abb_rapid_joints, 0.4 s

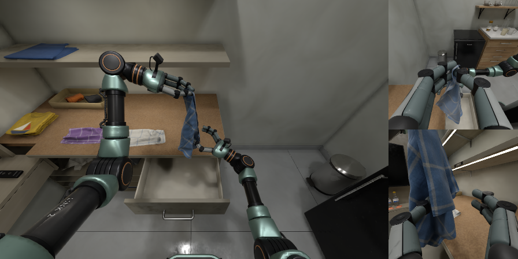R joints 11 -3 77 106 -57 -12, 604 -27 980, 54 80 25, 83 -56 0, 72, tips 0 -45 146, 12 44 147, -12 44 147. L joints 52 0 85 77 -106 43, 575 20 1227, -3 -94 -34, -100 4 -3, 0, tips 0 4 146, 12 -2 147, -12 -2 147. Torso joints 726. Base. Head 0 45. Camera 136 0 1490, 70 0 -71, 0 -100 0
T_ROB_R: MoveAbsJ [11.0,-3.0,76.8,105.6,-57.3,-12.4], vmax, fine, tool0;
T_ROB_R: g_MoveTo 71.5;
T_ROB_R: Set_thumb [0.0,-45.1,145.5];
T_ROB_R: Set_index [11.5,43.6,146.8];
T_ROB_R: Set_middle [-11.5,43.5,146.9];
T_ROB_L: MoveAbsJ [51.7,0.4,85.1,77.4,-105.6,42.6], vmax, fine, tool0;
T_ROB_L: g_MoveTo 0.0;
T_ROB_L: Set_thumb [0.0,4.0,146.2];
T_ROB_L: Set_index [11.5,-1.7,147.0];
T_ROB_L: Set_middle [-11.5,-2.1,147.2];
Set_torso [726.0];
Set_base [0.0,0.0,0.0];
Set_head [0.1,45.1];

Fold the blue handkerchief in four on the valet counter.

T_ROB_R: MoveAbsJ [12.3,-2.9,74.8,106.0,-57.4,-13.0], vmax, fine, tool0;
T_ROB_R: g_MoveTo 72.1;
T_ROB_R: Set_thumb [0.0,-45.4,144.8];
T_ROB_R: Set_index [11.5,43.9,146.8];
T_ROB_R: Set_middle [-11.5,43.9,146.9];
T_ROB_L: Set_thumb [0.0,-23.6,128.8];
T_ROB_L: Set_index [11.5,17.1,135.6];
T_ROB_L: Set_middle [-11.5,18.6,135.2];
Set_base [-0.1,0.0,0.0];
Set_head [0.1,45.2];
